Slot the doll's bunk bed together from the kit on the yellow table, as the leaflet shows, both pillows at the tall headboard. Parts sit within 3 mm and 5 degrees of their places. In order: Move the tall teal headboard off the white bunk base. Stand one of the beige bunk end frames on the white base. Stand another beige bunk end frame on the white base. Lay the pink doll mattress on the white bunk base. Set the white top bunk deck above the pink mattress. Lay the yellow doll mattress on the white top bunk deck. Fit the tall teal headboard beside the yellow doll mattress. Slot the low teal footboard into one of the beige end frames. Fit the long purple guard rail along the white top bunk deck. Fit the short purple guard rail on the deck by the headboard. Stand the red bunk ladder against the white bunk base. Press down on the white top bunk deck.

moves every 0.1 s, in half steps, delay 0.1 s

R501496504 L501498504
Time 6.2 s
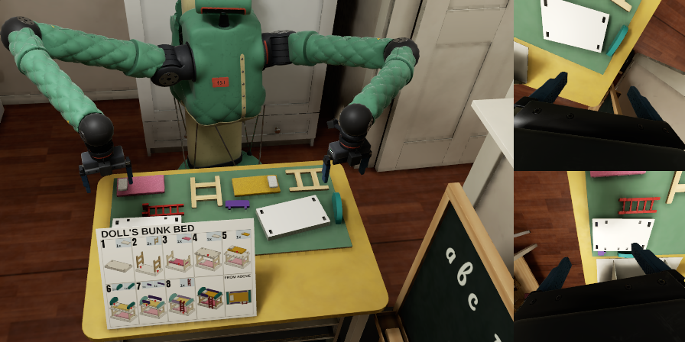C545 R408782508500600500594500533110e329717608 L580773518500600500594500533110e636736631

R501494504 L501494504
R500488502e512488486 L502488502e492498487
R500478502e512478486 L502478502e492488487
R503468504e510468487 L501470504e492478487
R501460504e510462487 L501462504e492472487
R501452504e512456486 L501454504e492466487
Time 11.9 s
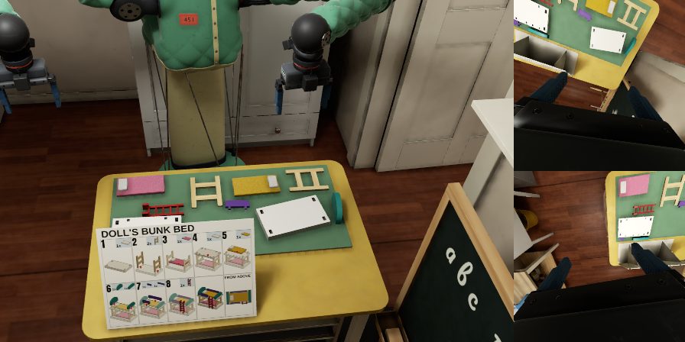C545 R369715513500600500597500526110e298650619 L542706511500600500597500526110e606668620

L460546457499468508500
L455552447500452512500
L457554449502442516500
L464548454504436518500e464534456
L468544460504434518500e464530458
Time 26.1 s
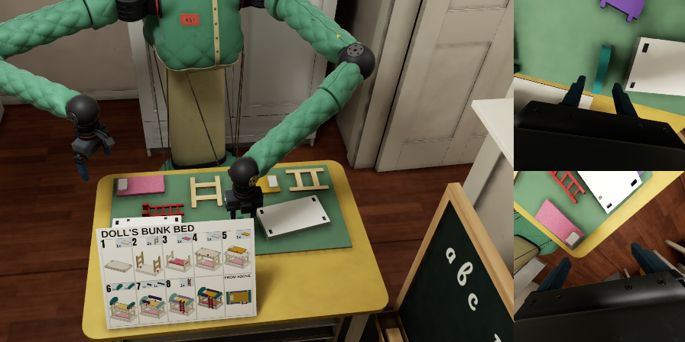C545 R393784530500600500464500407110e288730601 L506817508500600500598500521050e590721595

hold
hold
hold
hold
hold
hold
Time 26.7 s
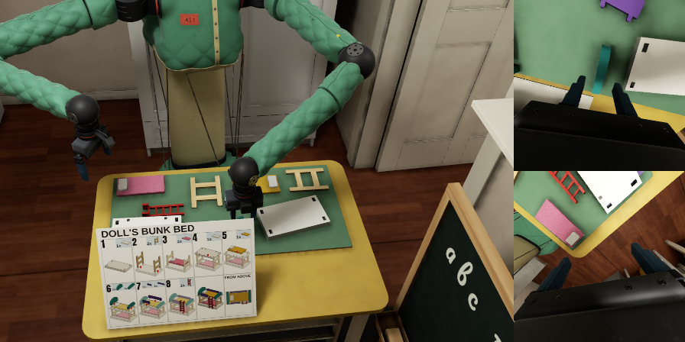C545 R393784530500600500464500407110e289730601 L506817508500600500598500521050e590721595

hold
L503496504
hold
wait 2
L503522504
L505546505
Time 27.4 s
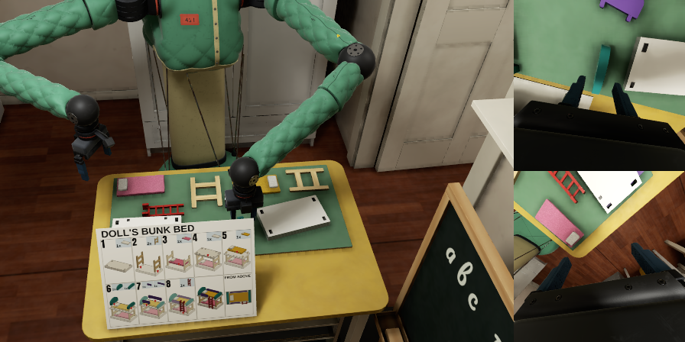C545 R393784530500600500464500407110e288730601 L506817508500600500598500521050e590721595

L505554505
L503540504
L501522504
hold
hold
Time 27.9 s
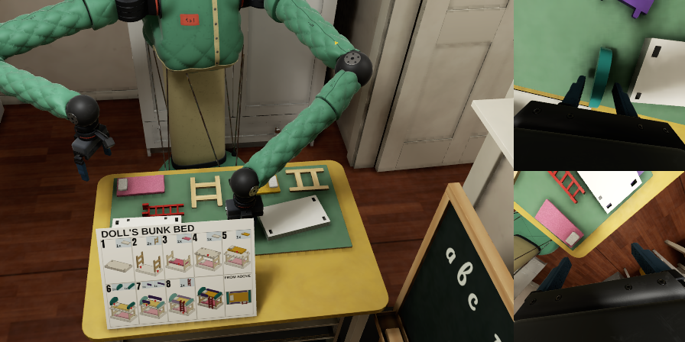C545 R393784530500600500464500407110e288730601 L507828509500600500598500521050e589727595

L501496504500498500460
L502498502500498500460
L502498502500500500460
L500498502500500500474
hold
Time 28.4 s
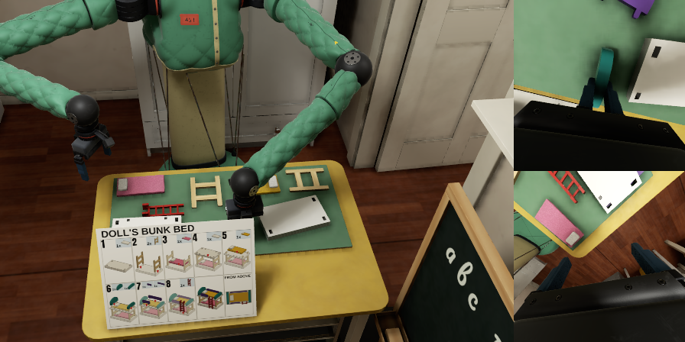C545 R393784530500600500464500407110e288730601 L507828509500600500598500522018e589727595

L500496502
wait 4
L503478504
L498462502e489486491
L479456495
L456468488
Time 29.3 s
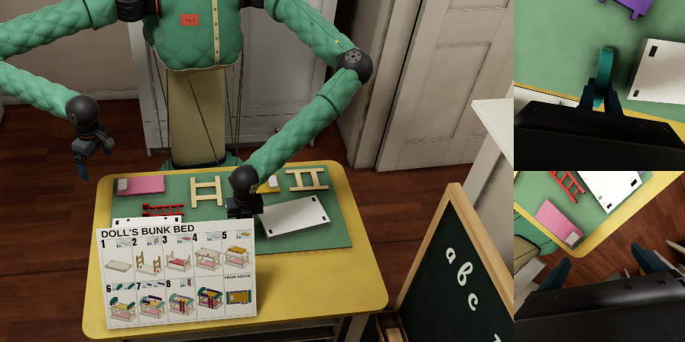C545 R393784530500600500464500407110e288730601 L507825508500600500598500522018e590725595

L450496484
L458522487
L477532495498498502500
L496526501
L503514504
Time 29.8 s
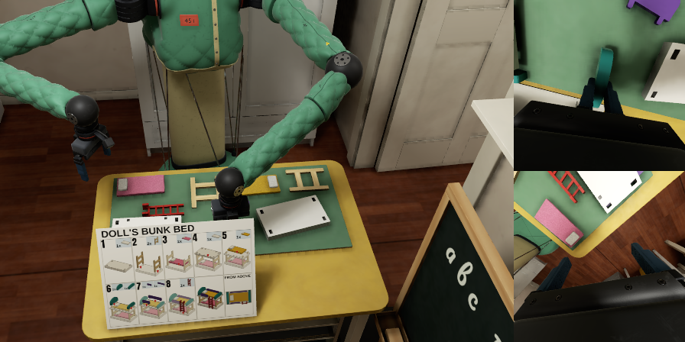C545 R393784530500600500464500407110e289731601 L496826505500600500597500523017e581727590

hold
hold
hold
hold
hold
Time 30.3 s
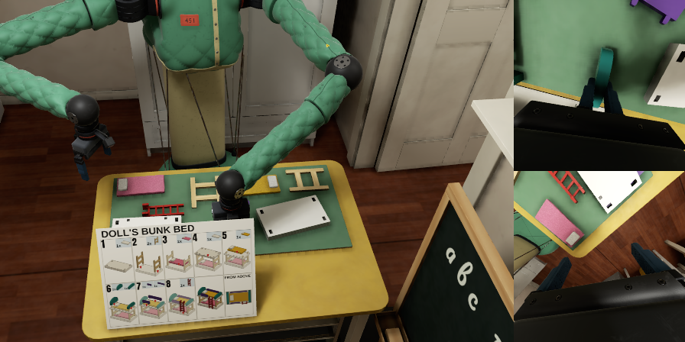C545 R393784530500600500464500407110e288730601 L496828505499600500597501523017e581728590

L502498502500500500513
hold
hold
hold
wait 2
L502472502
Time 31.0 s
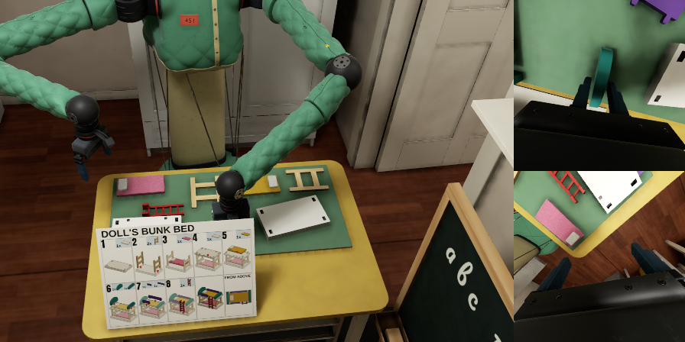C545 R393784530500600500464500407110e289730601 L496828505499600500597501523030e581728590

L504446503
L516424514501494504500
L534422530499484508500e546468526
L563440550500472514500e579482550
L584464568501462522540e600500570
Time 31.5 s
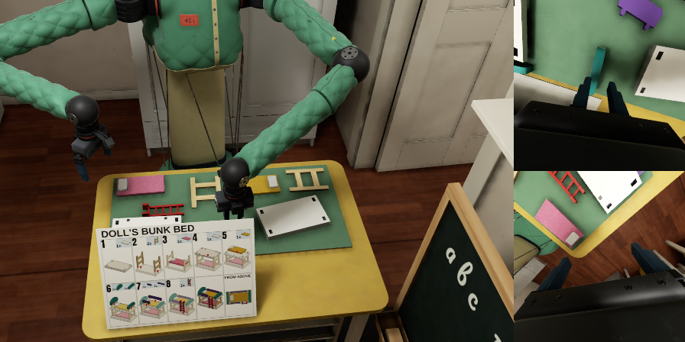C545 R393784530500600500464500407110e289730601 L500815508497600500596503528030e588721594

L597488580503456526540
L597490578505454526540
L595500580507454525540
L591504579510456527540e591530607
L596506582512456527500e586528614
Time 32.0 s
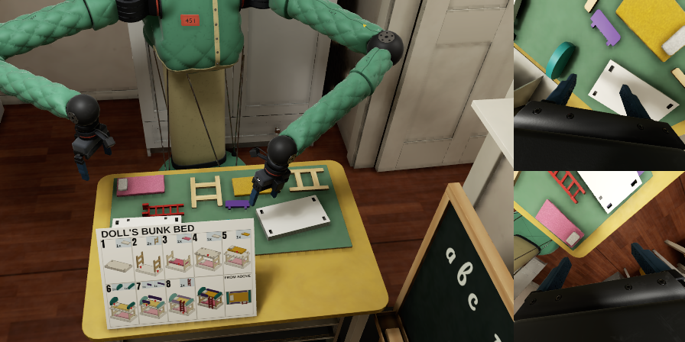C545 R393784530500600500464500407110e288731601 L523810527476597497575521562089e619722619

L595508580514456526500e573526611
L593512580516456528500e566530614
L593512580518458528500e558530615
L591516581520460528500e547528611
L593518580520460530500e541524614
